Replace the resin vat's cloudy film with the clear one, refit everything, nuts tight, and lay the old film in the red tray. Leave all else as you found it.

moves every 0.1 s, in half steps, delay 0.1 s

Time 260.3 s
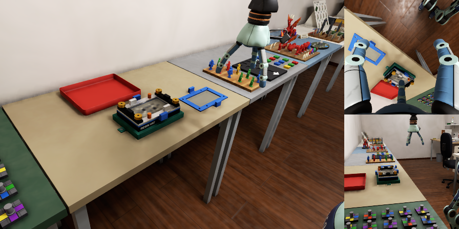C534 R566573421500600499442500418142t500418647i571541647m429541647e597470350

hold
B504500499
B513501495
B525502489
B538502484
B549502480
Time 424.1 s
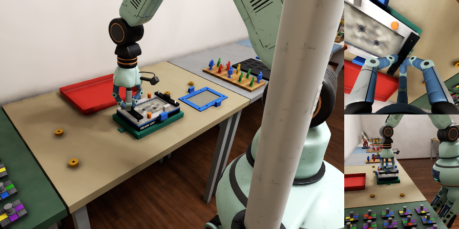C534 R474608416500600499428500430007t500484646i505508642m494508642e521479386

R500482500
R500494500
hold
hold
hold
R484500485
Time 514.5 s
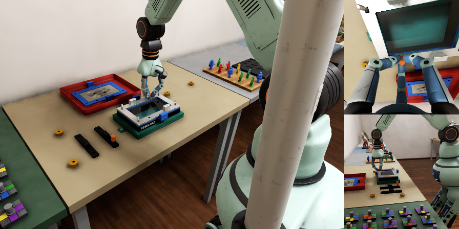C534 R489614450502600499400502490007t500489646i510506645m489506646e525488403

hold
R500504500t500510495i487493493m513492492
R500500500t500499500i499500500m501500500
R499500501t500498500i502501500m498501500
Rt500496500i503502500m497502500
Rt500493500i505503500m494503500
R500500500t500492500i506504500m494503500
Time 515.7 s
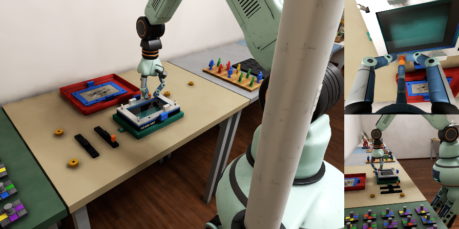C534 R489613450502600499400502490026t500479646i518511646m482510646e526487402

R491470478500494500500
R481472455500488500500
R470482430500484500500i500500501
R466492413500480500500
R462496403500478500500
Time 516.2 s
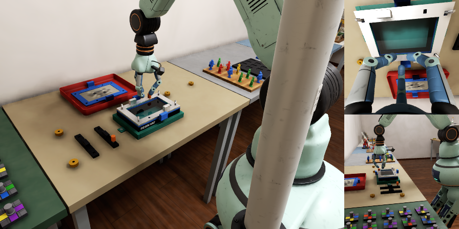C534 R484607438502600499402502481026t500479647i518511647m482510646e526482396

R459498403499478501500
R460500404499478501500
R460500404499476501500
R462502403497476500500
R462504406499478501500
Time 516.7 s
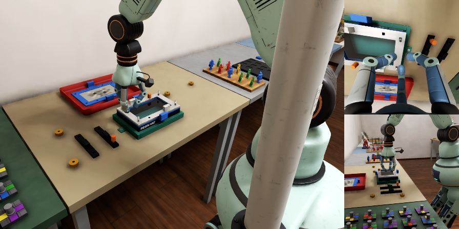C534 R473606411501600500409501459026t500479647i518511647m482510646e523477384

R464518411499480501500
R469532423499480501500
R480540451499484501500
R490542474499488501500
R498526491
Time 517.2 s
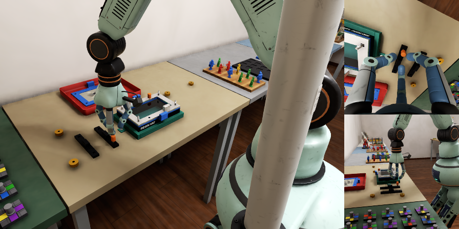C534 R466614392501600500417501444026t500479647i518511647m482510646e515480377

R500508500500498500500
hold
R500500500
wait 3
R499510501497488497500
R497522500496476493500
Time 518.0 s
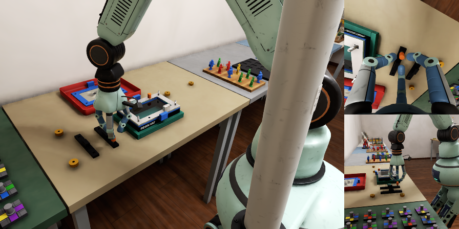C534 R466616391501600500418501442026t500479647i518511647m482510646e513481377

R497524500499482496500
R500520500
R501512499500500500500
hold
hold
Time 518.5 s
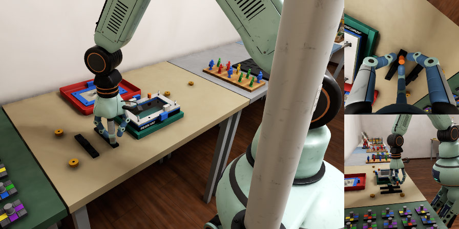C534 R465621391504600498426502433026t500479647i518511647m482510646e509485378

hold
Rt500506500i495497500m503498501
hold
Rt500506499i495497499m504498500
Rt500506500i495497500m505497500
Rt500505500i495497500m505497500
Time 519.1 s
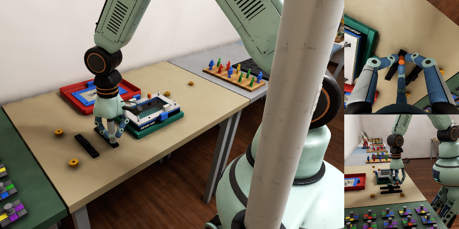C534 R465621391504600498425502433017t500485647i514508647m484508647e509485378

Rt500505500i495497500m505498500
Rt500504498i494496497m506497497
Rt500512493i484491489m516491490
Rt500519488i476486481m524486482
Rt500521487i474485480m526485480
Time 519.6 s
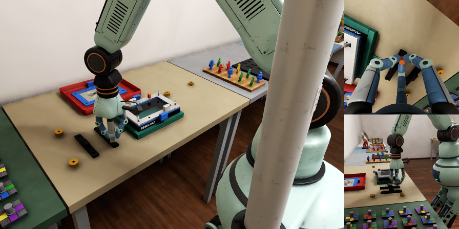C534 R465621391504600498425502433009t500489647i511506647m488507647e509485378

Rt500520488i475486481
hold
hold
R499486501
R499470501
R501452501
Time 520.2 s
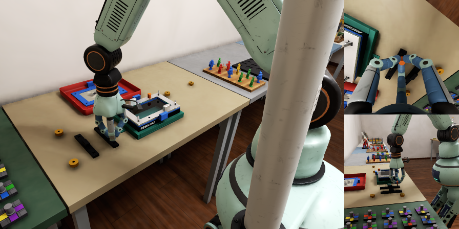C534 R465619391504600498425502434007t500490646i510506646m488506646e510485378

R505440506
R520430520501500501500
R539428538
R561452553500500503500
R576480564
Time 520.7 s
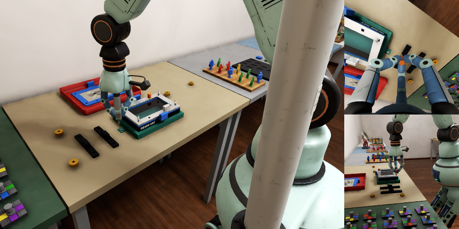C534 R471602397503600499425501433007t500490646i510506646m488506646e522475376

R579502569
R576516564503500500500
R558522550
R542522535
R520514517
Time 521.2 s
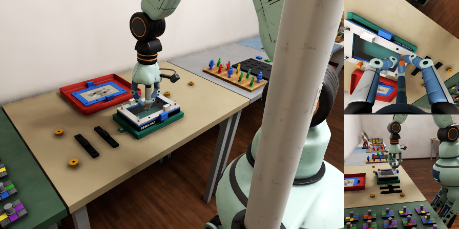C534 R490604413501600499425500433007t500490646i510506646m488506646e532471381

R505504506
hold
hold
hold
hold
hold
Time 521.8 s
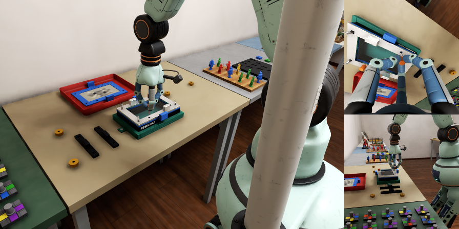C534 R492605414501600500425501433007t500490646i510506646m488506646e532472383

R500510503497500503500
R501518504496500504500
R501516504
R501510501
R500506500
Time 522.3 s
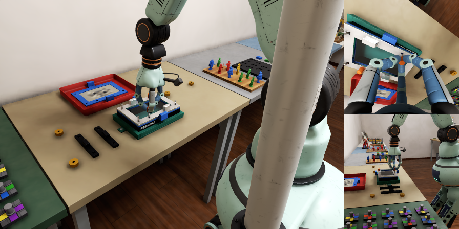C534 R492608415500600497425498433007t500490646i510506646m488506646e531473385

R500508500
R500508500
R500506500
R499506501
R499508501
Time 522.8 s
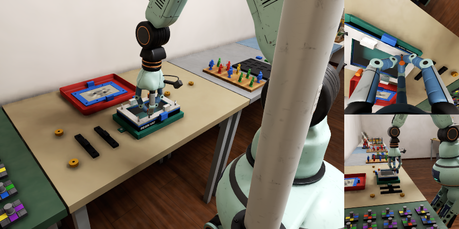C534 R492610415500600497425498433007t500490646i510506646m488506646e530474385

R500506500
R501504499
R501506499
R500506500
R500504500
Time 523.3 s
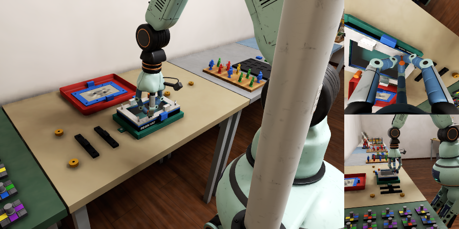C534 R492612415500600498425498433007t500490646i510506646m488506646e529475386

R500504500
hold
hold
R500500500
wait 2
R500504500
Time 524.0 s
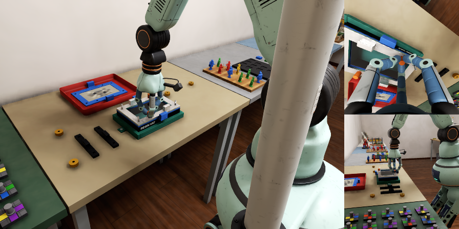C534 R492612415500600498425498433007t500490646i510506646m488506646e528475387

R500510500
R500512500t500519488i475487482
R500512500
R500510500
R500510500
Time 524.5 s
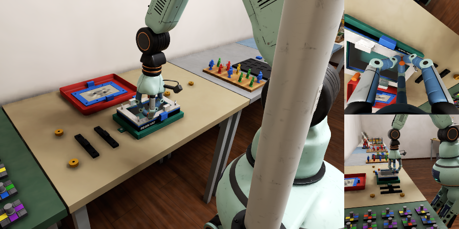C534 R492614415500600498425498433007t500490646i510506646m488506646e527476387

hold
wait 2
R499504501t500510495i487493492m514492492
R499500501t500501500i499500500m501500500
R500500500t500498500i502501500m498501500
R500500500t500496500i503502500m497502500
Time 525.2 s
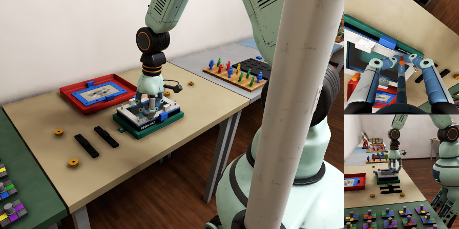C534 R492614415500600498425498433010t500489646i511507647m487507647e528476387

Rt500492499i507504499m494503499
Rt500491500i507504500m494504500
Rt500494500i505502500m497502500
hold
R500498500t500496500i504502500m497502500
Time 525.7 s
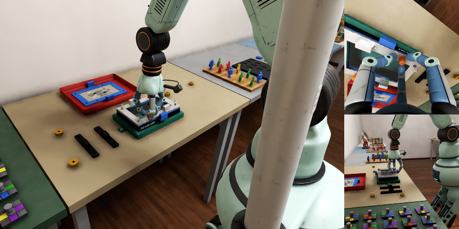C534 R492614415500600498425498433027t500479646i518510646m481511646e528476387

R500486500
R496474498
R477470489
R452472479500498500500
R427482469
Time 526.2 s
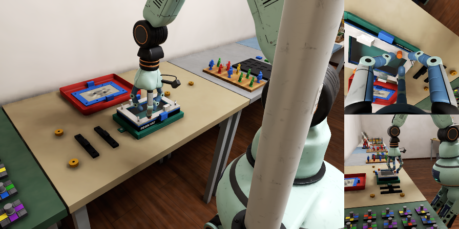C534 R488608413500600498425498433034t500475646i522512646m478513646e529474385

R412492461500498500500
R406500458
R406508458500498500500
R415528461501496499500
R430548469
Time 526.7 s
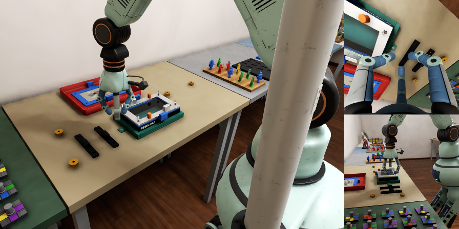C534 R464608402501600499427500432034t500475646i522512646m478513646e519479380

R457554482
R483548493
R497528497
hold
R500500500
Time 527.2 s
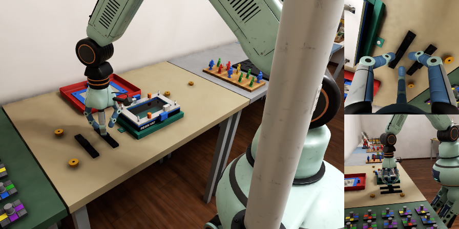C534 R456619399501600499428500431034t500475646i522512646m478513646e507488381

hold
hold
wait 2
R500514500500498500500
R499528501
R499530501
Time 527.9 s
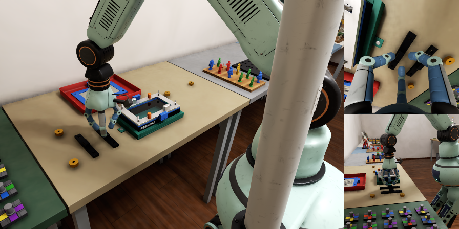C534 R456621399501600499428500430034t500475646i522512646m478513646e507489381

R500526500
R500514500501500501500
hold
hold
hold
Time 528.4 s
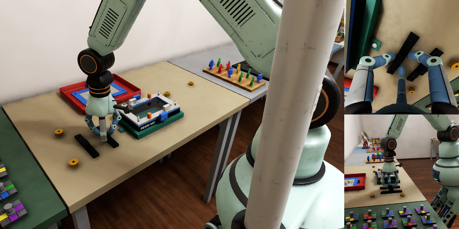C534 R456626399500600499428500430034t500475646i522512646m478513646e504492382

Rt500511500i490495500m510494500
hold
Rt500511500i490494500m510494500
Rt500503497i495496496m505496496
Rt500513492i485488489m516488488
Rt500522485i476483479m525482478
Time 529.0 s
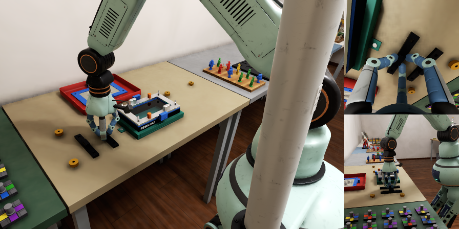C534 R456625399500600499428500430018t500483647i513510647m487510647e504492382

Rt500525485i478483481
Rt500527484i483484486m516484486
Rt500525485i480485483m520484483
hold
Rt500524486
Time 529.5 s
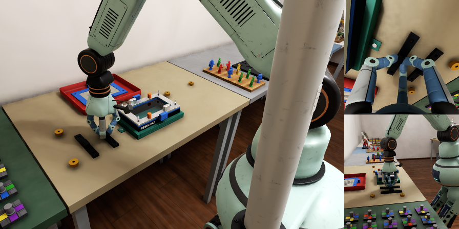C534 R456626399500600499428500430008t500483645i506508642m495508642e504492382

R500492500
R500480500
R501464501
R501448501
R509436508
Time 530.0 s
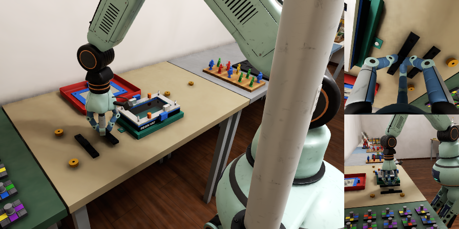C534 R456621399500600500428500430008t500483645i506508642m495508642e507489381

R523426520
R539434538
R556456554
R566480565
R568494568
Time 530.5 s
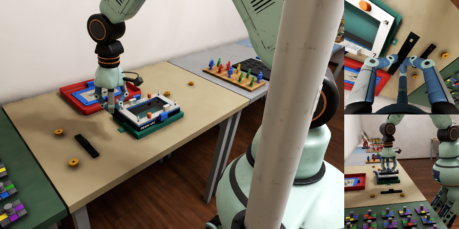C534 R464605407500600499428500430008t500483645i506508642m495508642e519479381

R572498569
R571498568
R567500566
R563502562
R556500554
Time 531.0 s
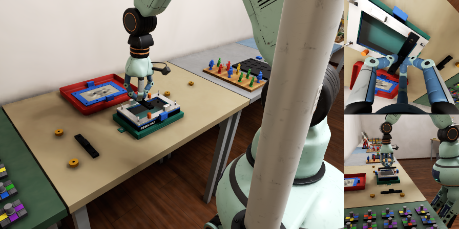C534 R484604426500600499428499430008t500483645i506508642m495508642e528476388

R543500542
R527500524
R511500509501500499500
hold
hold
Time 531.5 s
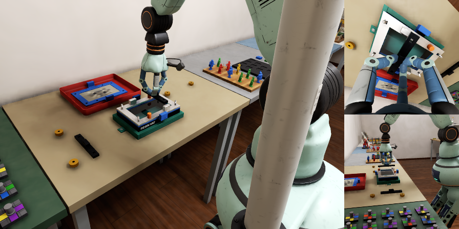C534 R494604435500600499428499430008t500483645i506508642m495508642e532476391

hold
hold
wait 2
R515500514501500499500
R528500529503500497500
R540500539503502497500
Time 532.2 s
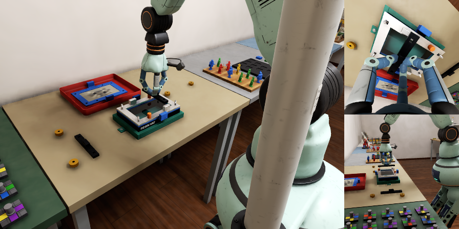C534 R495604436501600500428500430008t500483645i506508642m495508642e532476392

R544502544502502496500
R538510536503500495500
R527518527
R513514512
R504508504
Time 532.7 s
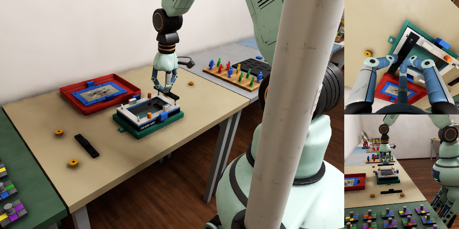C534 R505606446504600502428504431008t500483645i506508642m495508642e534478397

R500508500
R499508499
R500508500
R500508500
hold
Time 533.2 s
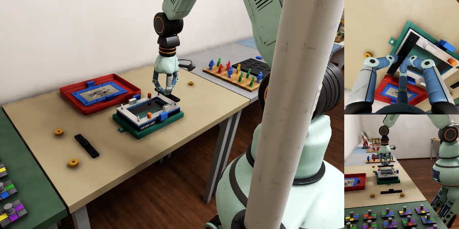C534 R505609447504600502428504431008t500483645i506508642m495508642e534479398

hold
R500500500
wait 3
R500508500
R500518500
R500518500
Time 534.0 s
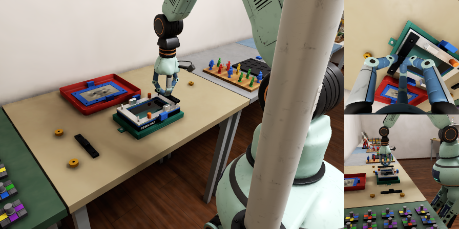C534 R505610447504600502428504431008t500483645i506508642m495508642e533480399

R500514500
R500508500
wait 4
Rt500513494i489492493m510491493
Rt500499500i499500500m501500500
Rt500498500i502501500m498501500
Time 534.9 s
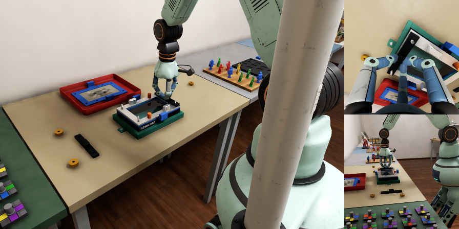C534 R505613447504600502428504431009t500482646i506508643m494508642e532481400

Rt500496500i503502500m497502500
Rt500495500i507503501m492503501
Rt500493500i510503503m489503503
Rt500497501i512503504m487503504
Ri512503504m487503504
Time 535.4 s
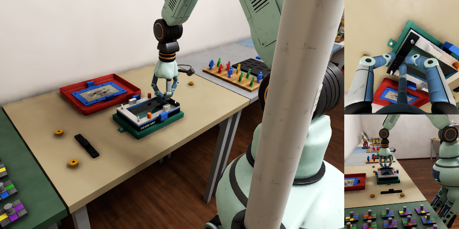C534 R505613447504600502428504431023t500475646i514511644m488510643e532481400

R500502500i506501502m486504505
Ri502501501m486505505
Rm487505505
R499504501500502500500m487506505
Rm501501500
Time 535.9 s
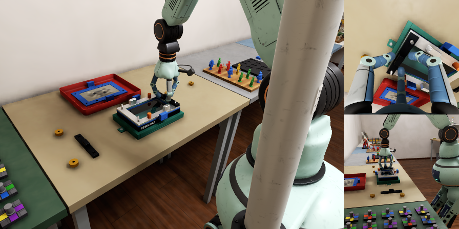C534 R505613446504600502428504431038t500475647i522513647m473514648e532481400

Rm506498498
Rm507498498
hold
hold
R500486500
